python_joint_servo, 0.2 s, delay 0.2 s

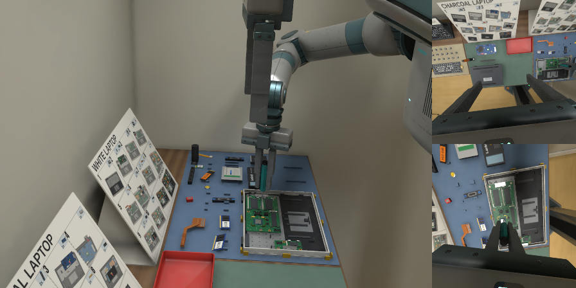R joints 60 58 -89 132 62 -83 7, 406 -269 125, 0 0 -100, -94 35 0, 19. L joints 118 43 -91 117 -64 96 -105, 486 193 513, 0 0 -100, 0 -100 0, 128. Torso joints 873. Base. Camera 550 908 736, -1 -92 -39, -100 -1 3
right.servo_j([1.056, 1.007, -1.553, 2.308, 1.079, -1.451, 0.116])
right.gripper.move(0.019)
left.servo_j([2.052, 0.752, -1.591, 2.041, -1.117, 1.682, -1.828])
left.gripper.move(0.128)
torso.move(0.873)
base.move(0.000, 0.000, 0.000)

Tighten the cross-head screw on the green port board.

right.servo_j([1.140, 0.900, -1.679, 2.332, 1.062, -1.442, -0.620])
right.gripper.move(0.000)
left.servo_j([2.051, 0.752, -1.592, 2.043, -1.119, 1.681, -1.827])
